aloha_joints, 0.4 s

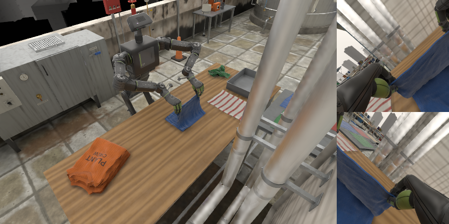R joints 94 37 -115 106 20 -56 93, 588 -126 163, 36 -1 -93, 92 15 35, 0, tips 17 39 125, 21 53 126, 5 51 128, -13 47 122, -28 49 110. L joints 82 41 -101 108 19 -60 84, 578 121 164, 36 -1 -93, -92 15 -36, 0, tips 15 -41 125, 22 -53 126, 2 -47 126, -12 -47 121, -28 -49 109. Torso joints 461. Base. Camera 1284 -873 1113, -54 49 -68, 70 71 -4
[1.433, 0.712, -1.756, 1.887, 0.327, -1.050, 1.463, 0.00, 0.015, -0.041, 0.125, 0.022, -0.053, 0.126, 0.002, -0.047, 0.126, -0.012, -0.047, 0.121, -0.028, -0.049, 0.109, 1.633, 0.652, -2.014, 1.846, 0.354, -0.975, 1.628, 0.00, 0.017, 0.039, 0.125, 0.021, 0.053, 0.126, 0.005, 0.051, 0.128, -0.013, 0.047, 0.122, -0.028, 0.049, 0.110, 0.461, 0.000, 0.000, 0.000]

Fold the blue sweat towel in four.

[1.320, 0.741, -1.807, 1.989, 0.084, -1.127, 1.602, 0.00, 0.019, -0.072, 0.108, 0.019, -0.032, 0.117, 0.005, -0.039, 0.121, -0.012, -0.047, 0.121, -0.028, -0.050, 0.109, 1.516, 0.678, -2.051, 1.949, 0.109, -1.095, 1.766, 0.00, 0.019, 0.074, 0.108, 0.019, 0.034, 0.117, 0.005, 0.038, 0.120, -0.013, 0.047, 0.122, -0.028, 0.050, 0.109, 0.461, 0.000, 0.000, 0.000]
